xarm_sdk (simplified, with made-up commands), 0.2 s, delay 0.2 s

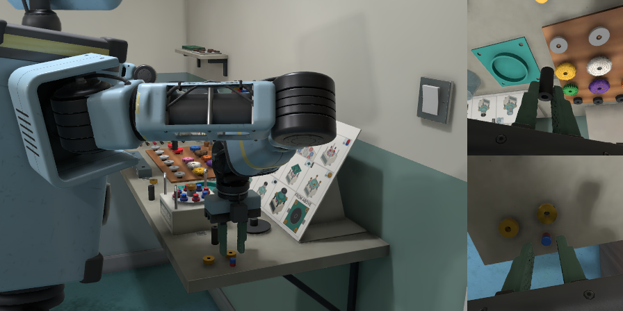R 322 -215 41, 0 0 -100, 97 -25 0, 29. L 507 352 149, 30 -29 -91, 70 71 0, 17. Base. Camera -271 -1024 529, 57 78 -27, 81 -59 1
right.set_servo_cartesian([322.2, -215.0, 41.3, -179.8, -0.2, 75.4])
right.set_gripper_position(228)
left.set_servo_cartesian([506.7, 351.7, 149.2, 179.9, 24.5, 135.3])
left.set_gripper_position(128)
base.move(0.0, 0.0, 0.0)

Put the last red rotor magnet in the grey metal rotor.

right.set_servo_cartesian([322.9, -216.0, 21.6, -179.8, -0.2, 75.4])
left.set_servo_cartesian([506.8, 351.7, 148.9, 179.9, 24.5, 135.3])
left.set_gripper_position(105)
